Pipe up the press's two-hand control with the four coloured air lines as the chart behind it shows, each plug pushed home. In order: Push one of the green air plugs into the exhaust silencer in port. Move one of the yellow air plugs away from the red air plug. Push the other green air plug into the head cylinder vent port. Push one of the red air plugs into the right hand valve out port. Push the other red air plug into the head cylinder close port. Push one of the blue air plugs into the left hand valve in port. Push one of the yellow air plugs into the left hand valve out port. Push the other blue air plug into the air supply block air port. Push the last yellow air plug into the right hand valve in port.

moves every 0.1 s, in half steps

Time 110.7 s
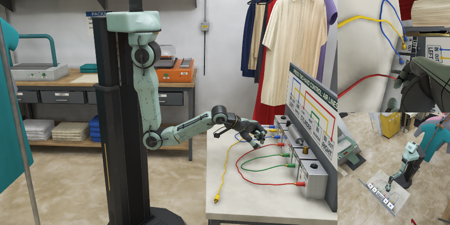C520 R600663575561563452562500579013t522533629i523579630m508552589r487549580e474658596

R437506423498538500500
R437508421498538500500
R437508423498538500500
R437506423498538500500
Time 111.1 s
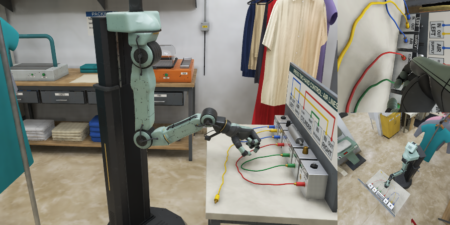C520 R587664559548563439579500561013t522533629i523579630m508552589r487549580e463658599

R437506421498538500500
R437508421498538500500
R439506421498538500500
R439506421498536500500
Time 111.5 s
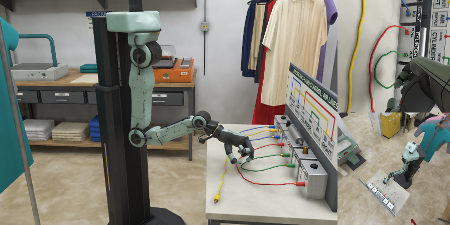C520 R573665541529563428593500538013t522533629i523579630m508552589r487549580e457657603

R438508419498536500500
R438508419498538500500
R438506419498538500500
R438506419498538502500
